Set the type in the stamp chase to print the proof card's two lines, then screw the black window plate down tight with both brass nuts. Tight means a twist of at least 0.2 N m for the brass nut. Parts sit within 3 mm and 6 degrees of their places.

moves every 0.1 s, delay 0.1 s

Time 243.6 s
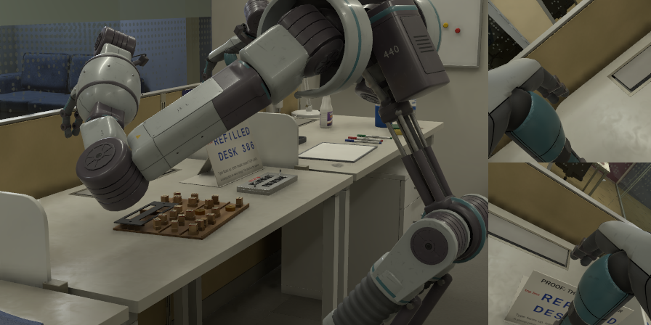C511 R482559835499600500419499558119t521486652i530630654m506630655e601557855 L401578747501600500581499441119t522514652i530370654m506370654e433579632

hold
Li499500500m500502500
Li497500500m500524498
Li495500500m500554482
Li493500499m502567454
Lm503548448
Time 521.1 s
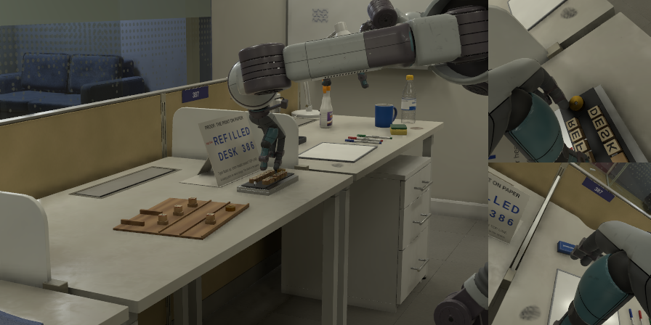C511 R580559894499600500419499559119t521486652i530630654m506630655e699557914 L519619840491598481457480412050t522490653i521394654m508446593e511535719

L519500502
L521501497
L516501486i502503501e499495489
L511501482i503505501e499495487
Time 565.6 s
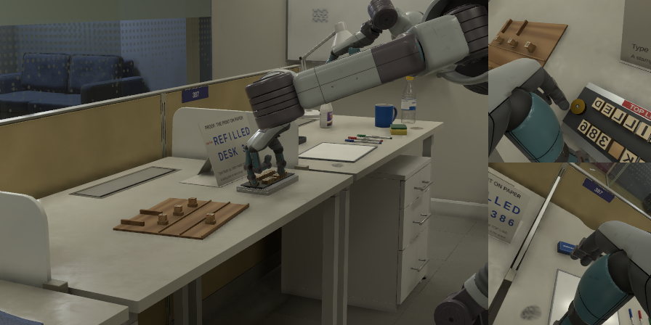C511 R581559894499600500419499559119t521486652i530630654m506630655e700557914 L518619807517598512582479553050t522490653i522395655m509446592e516552703

L483500509
L486500514
L493501519i502503501
L497501519
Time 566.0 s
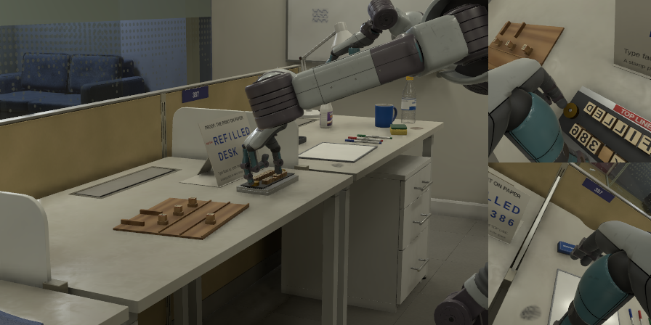C511 R580559893499600501419499559119t521486652i530630654m506630655e699557914 L513619811517598511582480554053t522490653i520389654m509446592e516552707

L491501509i503507501
L485501495i502509501e499494492
L494501477e500493477
L513500469i499500500e502496471
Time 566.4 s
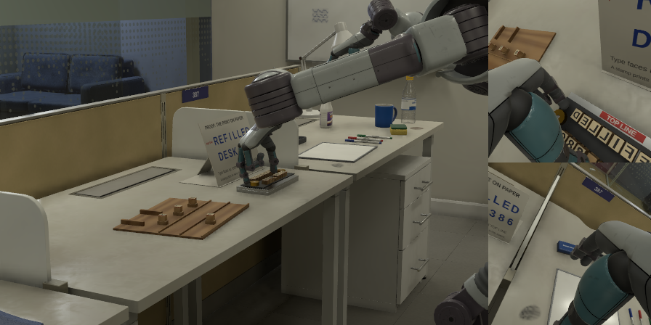C511 R581559894499600500419499559119t521486652i530630654m506630655e700557914 L509619813517598511582480553050t522491653i522395655m509446592e515550706

L527500482i499498500
L526499502
L510500512
L491501510
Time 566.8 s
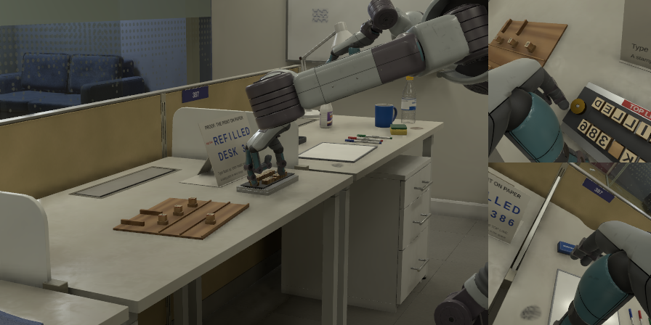C511 R581559894499600500419499559119t521486652i530630654m506630655e700557914 L518619807517598512582479553050t522490653i522394655m509446592e516552703

L483500509
L486500514i502501500
L493501519
L498501520i503505500
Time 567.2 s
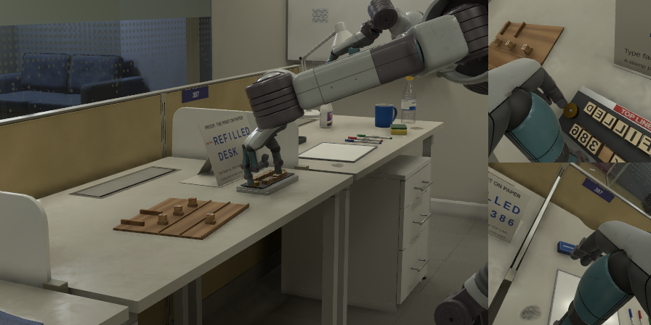C511 R580559893499600501419499559119t521486652i530630654m506630655e699557914 L513619811517598511582479554053t522490653i520388654m509446592e516552707

L491501509i502508501e498496506
L485500494i502510501
L494499476i500504500
L513500469i499500500
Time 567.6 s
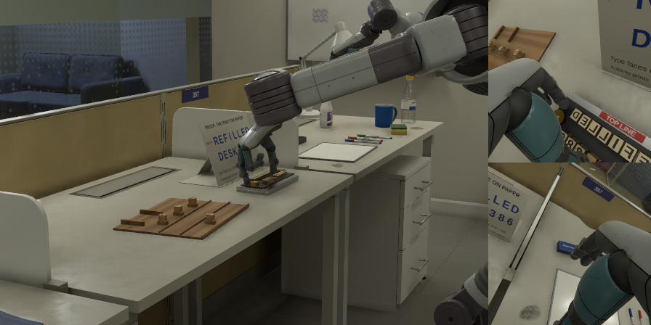C511 R581559894499600500419499559119t521486652i530630654m506630655e700557914 L509619813517598511582480553049t522491653i523396655m509446592e515551706

L526501482i499498500
L526500502e501503506
L510500512i500498500
L491500510
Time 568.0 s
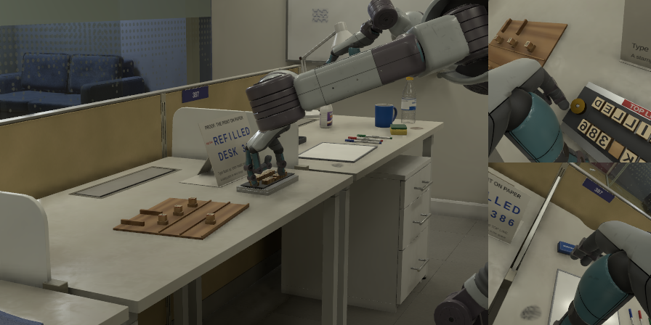C511 R581559894499600500419499559119t521486652i530630654m506630655e700557914 L518619807517598512582479553050t522490653i522395655m509446592e516552703

L484501509
L486500514
L492501519i502503500
L497502519i502505500
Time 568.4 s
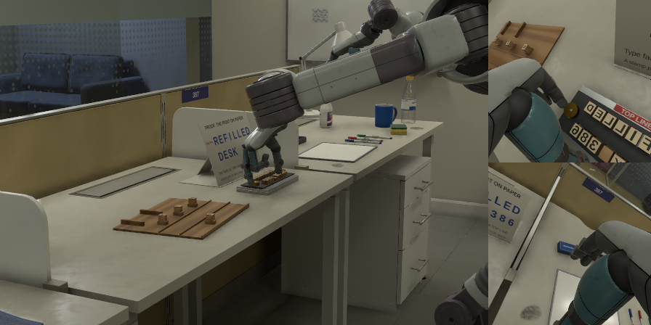C511 R580559893499600501419499559119t521486652i530630654m506630655e700557914 L513619811517598511582480554053t522490653i520389654m509446592e516552707

L491501509i502508501
L485501494i501508501
L495500476e500494477
L511500468i499500500e501495470
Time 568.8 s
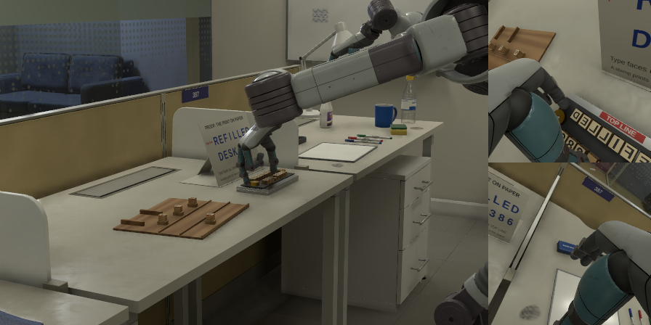C511 R581559894499600500419499559119t521486652i530630654m506630655e700557914 L509619813517598511582480553049t522491653i522396655m509446592e516551706

L514500476i499498500
hold
L501500500
hold
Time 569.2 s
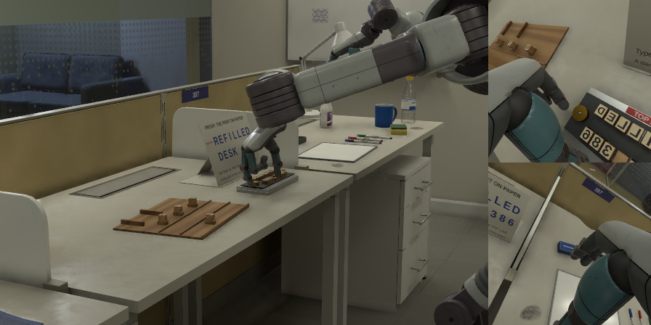C511 R581559894499600500419499559119t521486652i530630654m506630655e700557914 L513619805517598512582479553050t522490653i521394655m509446592e516551700

hold
hold
hold
Lt500502500i500496500
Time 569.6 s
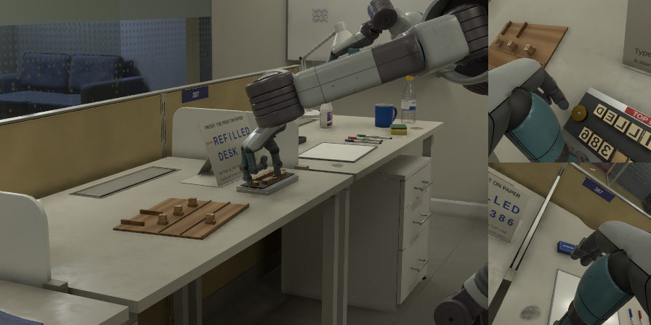C511 R581559894499600500419499559119t521486652i530630654m506630655e700557914 L513619805517598512582479553050t522490653i521394655m509446592e516551700

Lt500509501i500491501
Lt500513501i500481499
Lt500520499i501482498
hold
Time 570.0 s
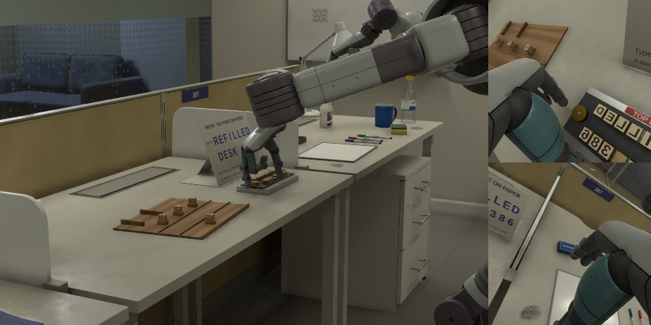C511 R581559894499600500419499559119t521486652i530630654m506630655e700557914 L513619805517598511582479553069t522501654i521379655m509446592e516551700

Lt500509498i500495499
Li500498499
hold
Lt500498501i500501501
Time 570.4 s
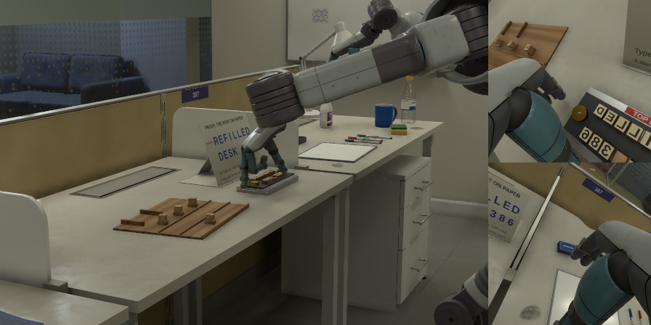C511 R581559894499600500419499559119t521486652i530630654m506630655e700557914 L513619805517598511582479553083t522513652i522374654m509446592e516551700

Lt500495501i500503500
L500498500t500491501i500506500
L500496500t500489501i500509501
L500495500t500489500i500510500
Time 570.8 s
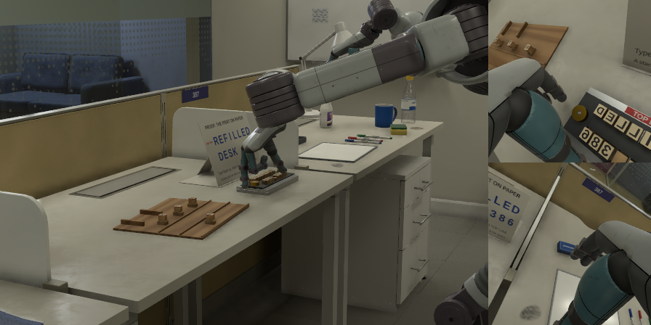C511 R581559894499600500419499559119t521486652i530630654m506630655e700557914 L513619805517598511582479553075t522508653i522379654m509446592e516550700

L500494500i499511500
L500493500i499511500
L499494500500501501500t499499498i499510500
L499497500500503501500t499495500i500510500
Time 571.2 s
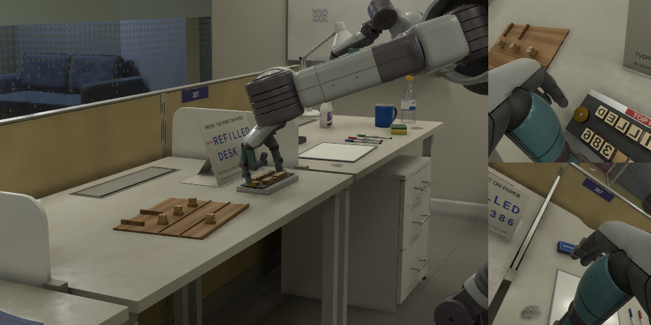C511 R581559894499600500419499559119t521486652i530630654m506630655e700557914 L513616805517598512582479553058t522498653i521393655m509446592e516549699

L499498500499505502500t500491500i501511500
L498498500499506502500t500489500i501511500
L498499501500507502500t500489500i501511500
L498499501500507502500t500489500i501511500
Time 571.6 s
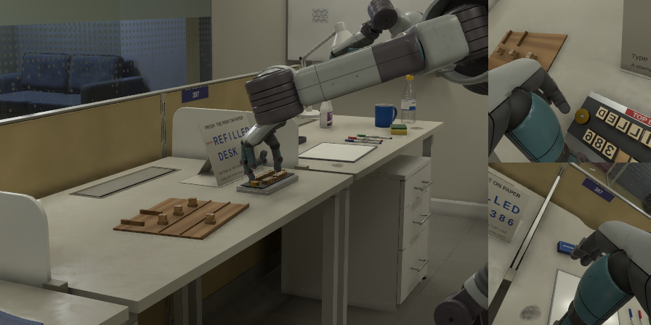C511 R581559894499600500419499559119t521486652i530630654m506630655e700557914 L512616805515598509586482547042t521488653i522407655m509446592e516548699

L498500501500508503500t500489500i501511500
L497499501500509504500t500490500i500505500
L497500500500511504500t500490500i500504500e499493493
L496500500500512504500t500490500
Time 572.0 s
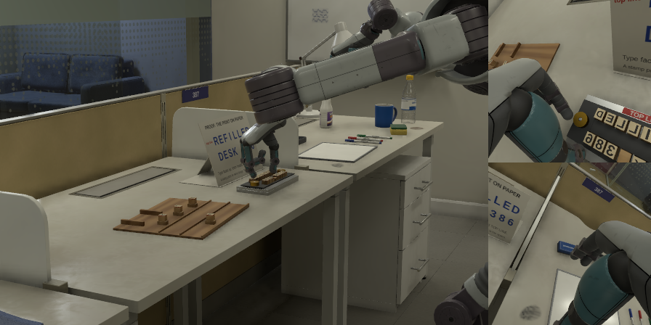C511 R581559894499600500419499559119t521486652i530630654m506630655e700557914 L511615805512599508592486536023t521475653i523417655m509446592e515547697

L496501500500512504500t501500500
L496501501499512504500t501498499i501506499m500500499
L496501501499512504500t500499500i500501500m500500501
L496501501499512503500t500495500i500499500m500500501
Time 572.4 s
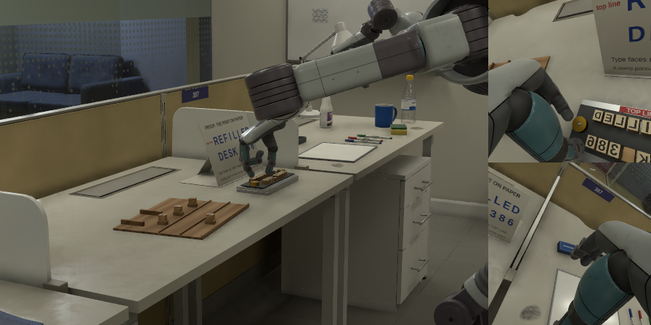C511 R581559894499600500419499559119t521486652i530630654m506630655e700557914 L509616805508600505598491520016t522470653i523421654m509446592e515545694

L497501501500511503500
L497501500500510503500t500499500i500501500
L498501500499510503500t500497499i501505499m500500498e500494494
L498501501499509502500t500498500i500499500m499500500
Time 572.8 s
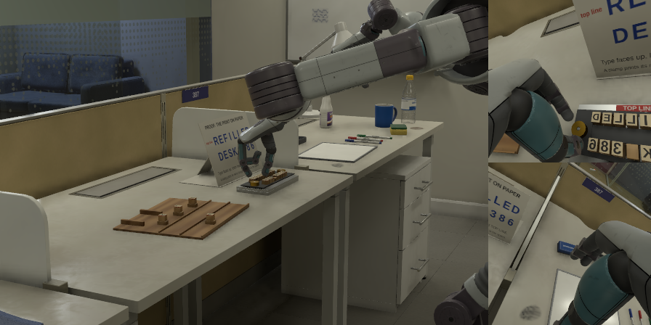C511 R581559894499600500419499559119t521486652i530630654m506630655e700557914 L508616805504600503600496505013t522467653i523420655m509446593e516544692

L498501501499508502500t500497500i500501500m500500499
L498502500499507502500t499501501i499497501m500500501
L498502500499507502500t499500500
L498502500500506502500
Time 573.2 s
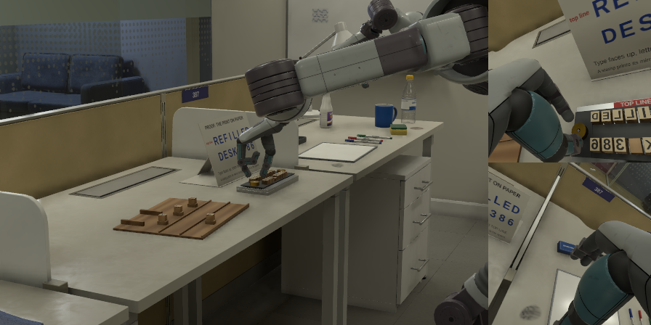C511 R581559894499600500419499559119t521486652i530630654m506630655e700557914 L507617805502600500600498494012t522465653i523420655m509446593e516542690

L499502500500505501500
L499502500500504501500
L499503500
L500504500500501500500
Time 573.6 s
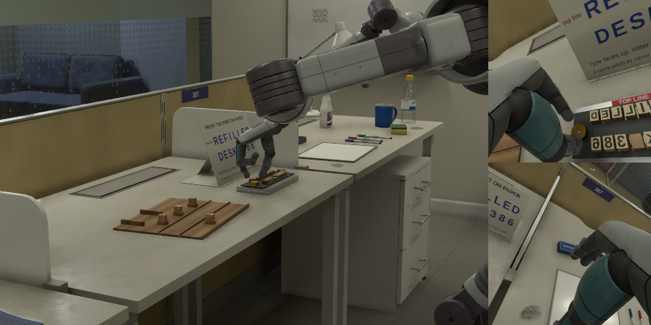C511 R581559894499600500419499559119t521486652i530630654m506630655e700557914 L506618805500600500599500487012t521465653i523419655m509446593e516542689

L500503500
L500502500
hold
hold
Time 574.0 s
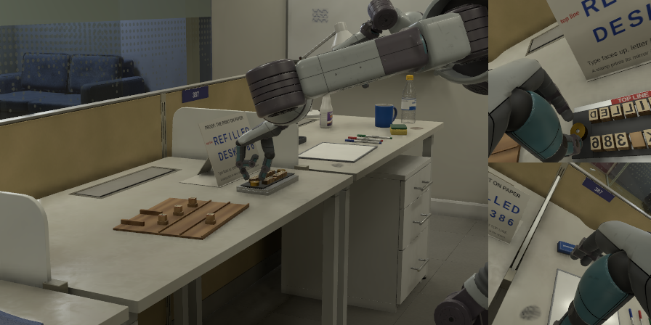C511 R581559894499600500419499559119t521486652i530630654m506630655e700557914 L506619805500600500599500486012t521465653i523419655m509446593e516543689

hold
hold
hold
L500501501
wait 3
L501504500
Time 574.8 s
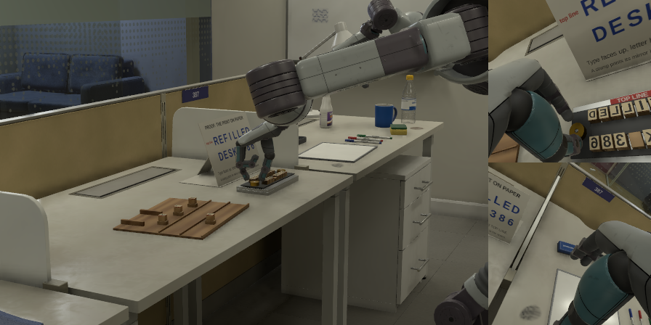C511 R581559894499600500419499559119t521486652i530630654m506630655e700557914 L506619806500600500599500486012t521465653i523419655m509446593e516543689

L501508500
L501511500
L500510500e500501502
L500509500
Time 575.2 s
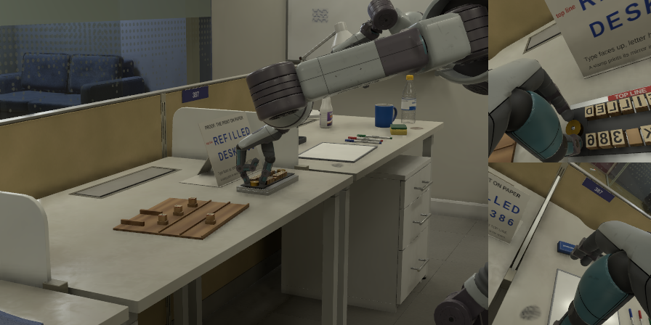C511 R581559894499600500419499559119t521486652i530630654m506630655e700557914 L506622806500600500599500486012t521465653i523420655m509446593e516544689

L500511500
L500512500i500499500
Lt501500501
Li500499500
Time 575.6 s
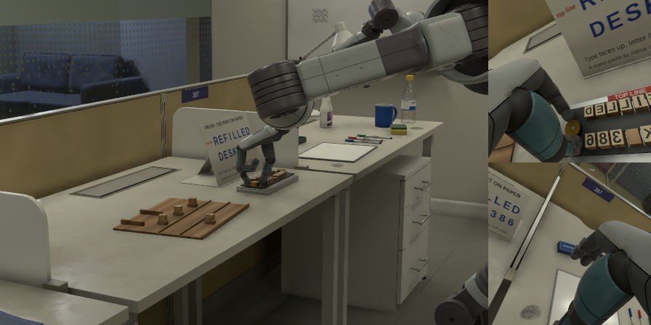C511 R581559894499600500419499559119t521486652i530630654m506630655e700557914 L507622806500600501599501487012t521465653i523420655m509446593e516544690

hold
Li500499500
Li500503500
Lt501501500i500504500
hold
Li501505500
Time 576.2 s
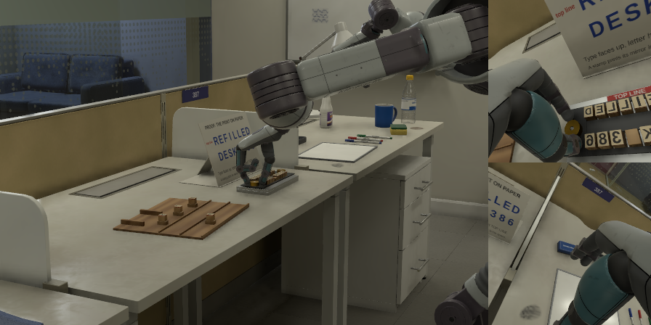C511 R581559894499600500419499559119t521486652i530630654m506630655e700557914 L506622806500600501599500486012t520466653i523421655m509446593e516544690

Li501505500
Li501506500
Lt502493499i501507498m500500499
Lt503479495i504520493m500500496
Lt505466488i506532486
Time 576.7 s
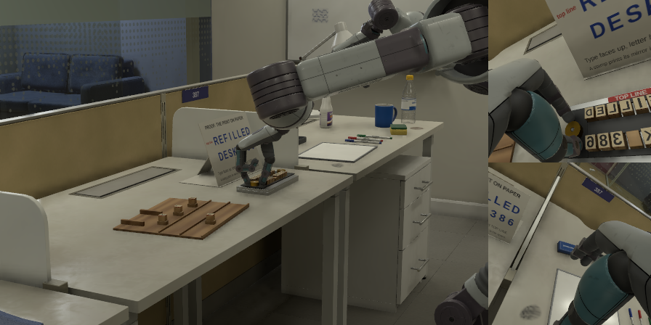C511 R581559894499600500419499559119t521486652i530630654m506630655e700557914 L506622806499600501599501487011t520466653i523423655m509446593e516544690

Lt505464486i507535484m500500496
L501512499499505500500t505464486i506536484m500500496
L500512499499512500500i507535484m500500496
L500511499499518499500m500500496
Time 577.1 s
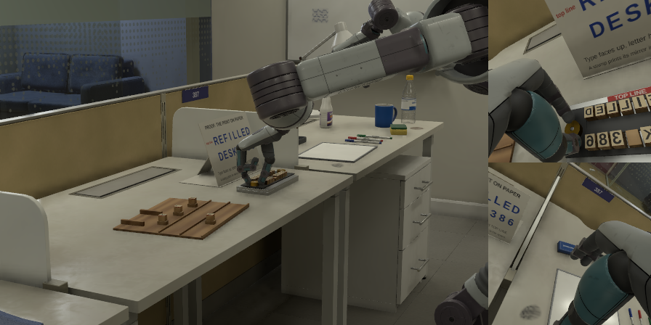C511 R581559894499600500419499559119t521486652i530630654m506630655e700557914 L506622806499600501598501483007t520462652i524424655m509445587e517544688

L499511499499520499500
L499511498499520499500m500500496e503492484
L499511498499520500500e503493485
L499511499499520500500m500500496e503494485
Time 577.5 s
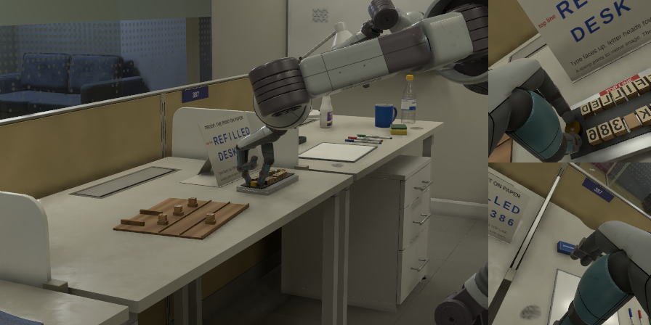C511 R581559894499600500419499559119t521486652i530630654m506630655e700557914 L506622806499600500591501458007t521463653i524424655m509445583e517540682

L499511499500520499500e503494486
L499511499500520499500m500499497
L499511499500520499500
L499511499499516499500
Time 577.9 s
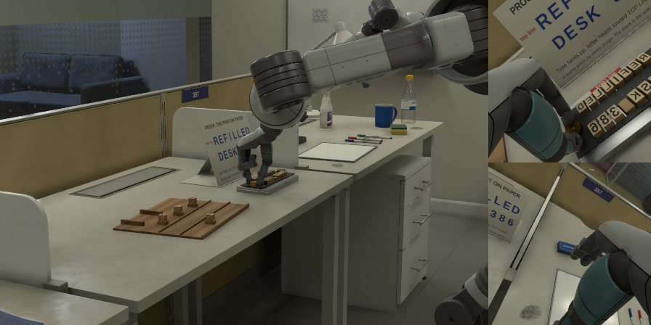C511 R581559894499600500419499559119t521486652i530630654m506630655e700557914 L506622806499600500576501435008t522463653i524424655m509445579e518536676

L499511499500509499500
L499511499
hold
L499511499499501500500
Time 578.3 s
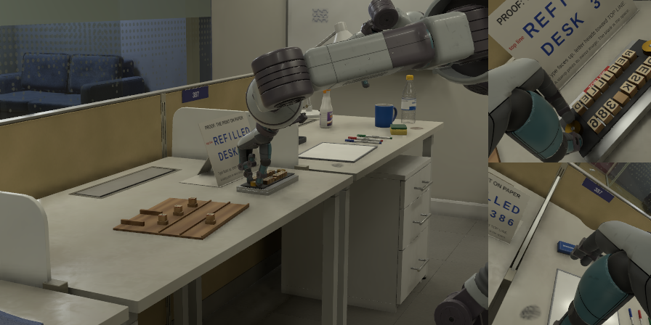C511 R581559894499600500419499559119t521486652i530630654m506630655e700557914 L506622806500600501569501427008t522463653i524424655m509444578e519536675

hold
Lt502473491i505527489
L499509499t501491498i502509498
L499507499t500501500i500499500
L499504499
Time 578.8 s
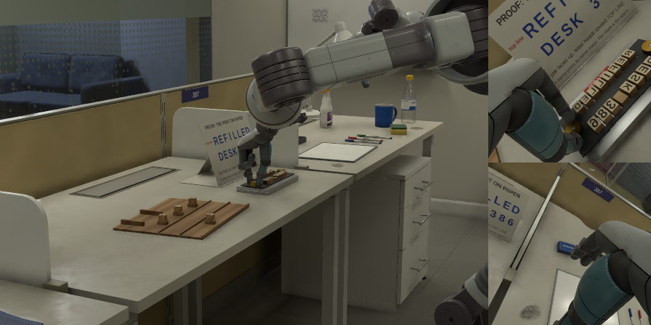C511 R581559894499600500419499559119t521486652i530630654m506630655e700557914 L506622806499600500568501427009t522464653i524424655m509444578e519536675

L499501499i499499500
L499496499t500501500
L500492499500499500500i500499500
L500491500500492500500
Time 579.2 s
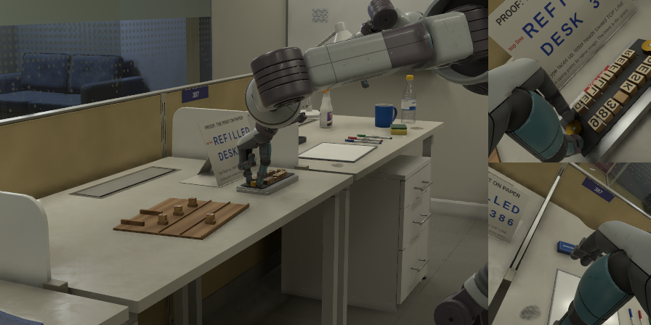C511 R581559894499600500419499559119t521486652i530630654m506630655e699557914 L506621806500600500568500427012t522465653i523422655m509444578e519535674

L501494501500484500500i500498500m500500502e497502510
L502498501500472500500t499499500m500501509e495508520
L502500500500463500500i499498500m500501506
L502501500500461500500m500503506e493516533
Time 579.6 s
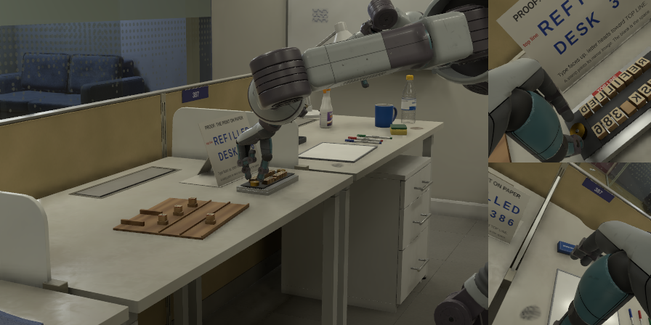C511 R581559894499600500419499559119t521486652i530630654m506630655e700557914 L506619806500600500586500449012t522465653i523420655m509445584e517538681

L501501500499466500500m500500507
L501501500499479501500
L500500500499491501500
L500500500m500500502
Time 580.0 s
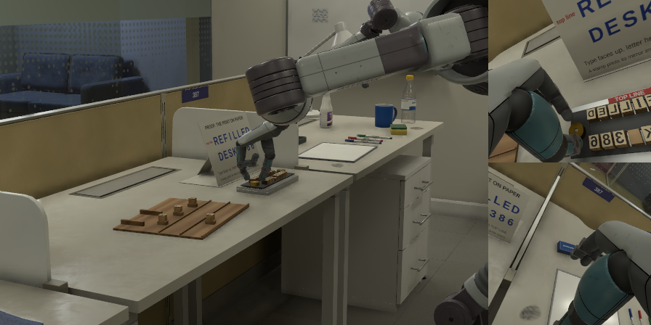C511 R580559894499600500419499559119t521486652i530630654m506630655e699557914 L506619806500600501599500485012t521465653i523419655m509446591e516542689

hold
hold
hold
L500505500
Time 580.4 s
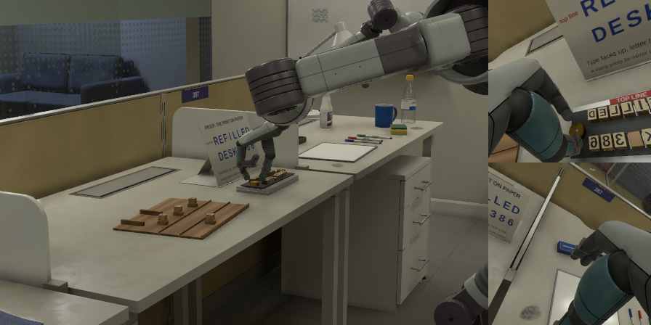C511 R581559894499600500419499559119t521486652i530630654m506630655e699557914 L506619806500600500599500486012t521465653i523419655m509446592e516542689

L500508499
L500511499
L500510500
L500511500
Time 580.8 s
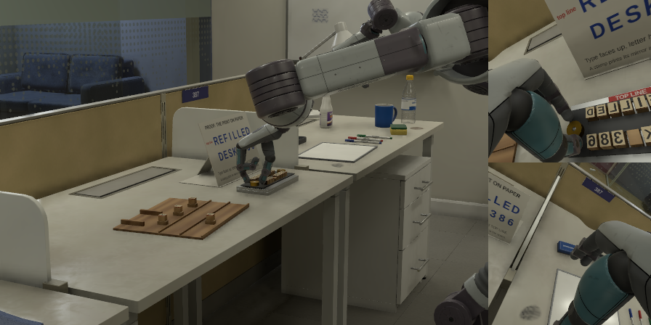C511 R581559894499600500419499559119t521486652i530630654m506630655e699557914 L506622806500600500599500486012t521465653i523419655m509446592e516544690

L500512500e500502502
L500513499t501500501
hold
Lt501499500i500503499
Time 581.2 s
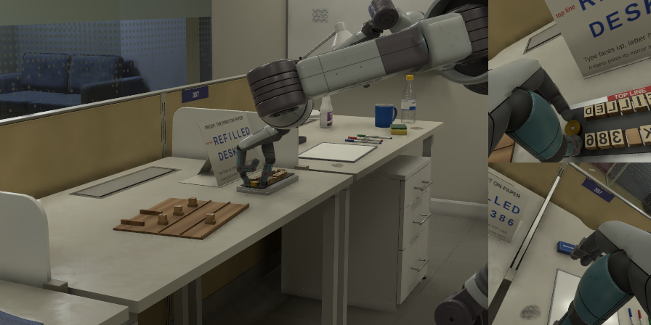C511 R581559894499600500419499559119t521486652i530630654m506630655e700557914 L507622806499600501599501486012t521465653i523419655m509446592e516543690

Lt501496499i501506499m500500498
Lt501495499i501507499m500501496
Lt502485496i502516496
Lt504471491i505528490m500500496
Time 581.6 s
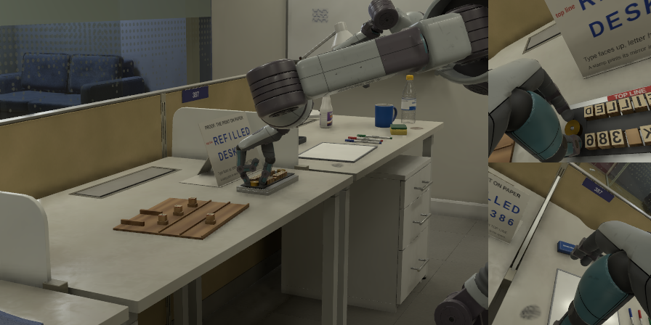C511 R581559894499600500419499559119t521486652i530630654m506630655e700557914 L506622806500600501599500486011t520465653i523421655m509447590e516543690

Lt505465487i506533486m500500496
Lm500500496
L500512500499504500500t505466487i506533486m500500496
L500512500499512500500t504466487m500500496
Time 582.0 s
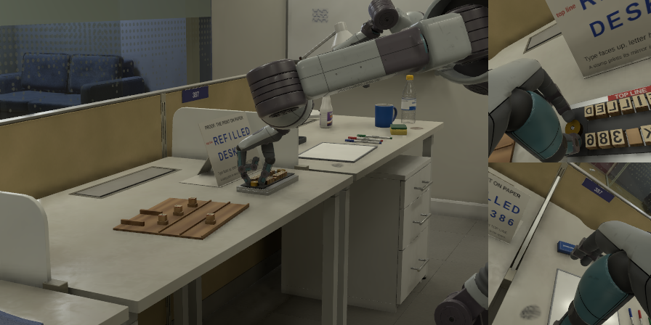C511 R581559894499600500419499559119t521486652i530630654m506630655e699557914 L506622806499600501599501486007t521462652i525423654m509447585e516543689

L499512500499518500500
L499512500499520500500m500499497
L499512500499520500500
L499512500499520499500e503493485
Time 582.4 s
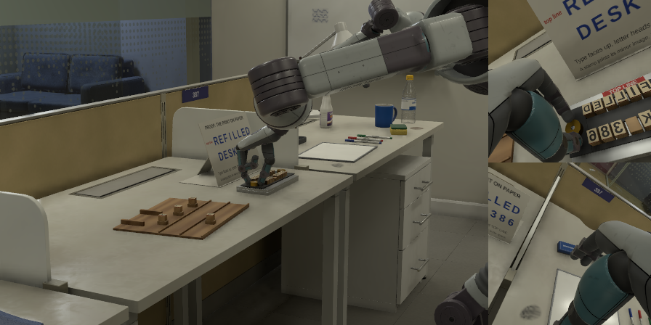C511 R581559894499600500419499559119t521486652i530630654m506630655e699557914 L506622805499600500593501464006t521461652i524423654m509446581e517541683

L500512501499520499500m500499498e502491486
L500512501500520499500
L500512501500521499500
L499511500500521499500
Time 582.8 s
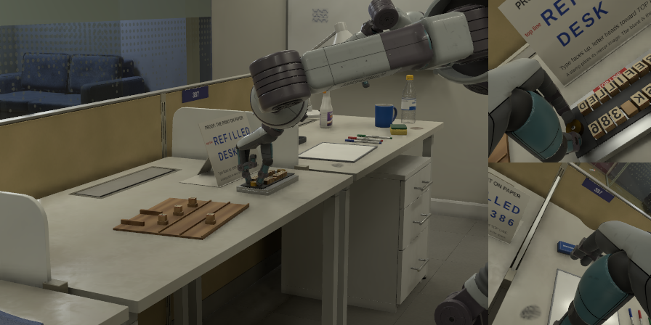C511 R581559894499600500419499559119t521486652i530630654m506630655e700557914 L506622806499600500580501441007t522462652i524424654m509445579e518537678

L499511500500516500500
L499511500500508500500
hold
hold
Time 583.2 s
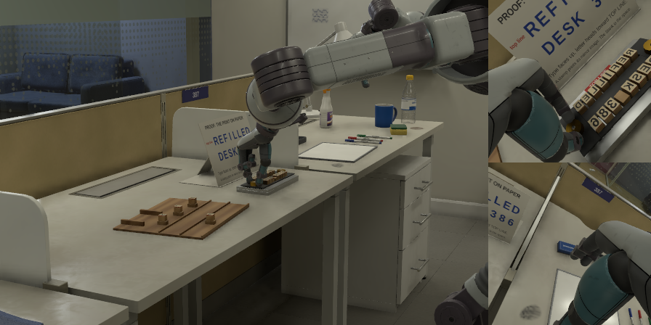C511 R581559894499600500419499559119t521486652i530630654m506630655e700557914 L506622806499600500569501428007t524462652i524424654m509445578e519535675

L500510500500501499500t501474491i504524490
L500508500t500491498i501508498
L500504500t500501500i500499500
L500501500499501500500
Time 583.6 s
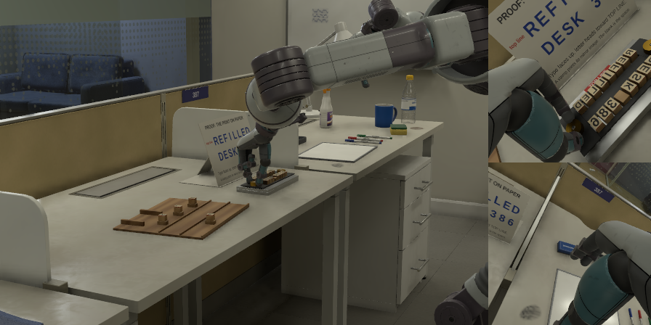C511 R581559894499600500419499559119t521486652i530630654m506630655e700557914 L506622806500600500569500427008t524463652i524423654m509445578e519535675

L500496501
L500492501500499500500
L501491501501492500500e498496503
L501494500500484500500t499500500i500499500m500501503
